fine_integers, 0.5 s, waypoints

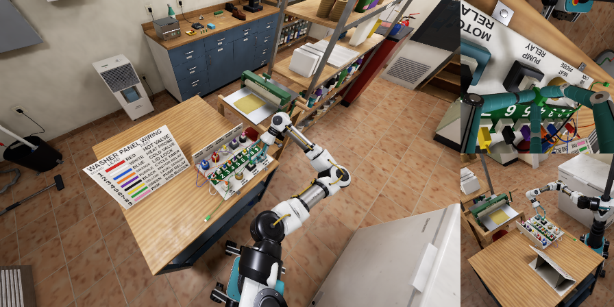R 209 -592 77, 32 53 -79, 39 68 62, 10, tips 0 -10 199, 13 3 198, -11 4 198. Base. Head -71 56. Camera 176 -77 902, 18 -53 -83, -95 -32 0
20896,-59162,7666,7248,27155,9328,1039,0,-966,19912,1310,348,19802,-1098,365,19840,0,0,0,-12465,9748

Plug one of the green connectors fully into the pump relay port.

21044,-58924,7430,7265,27164,9321,0,0,-1020,19951,197,-27,19517,60,-71,19449,-11,-10,-1,-12465,9748
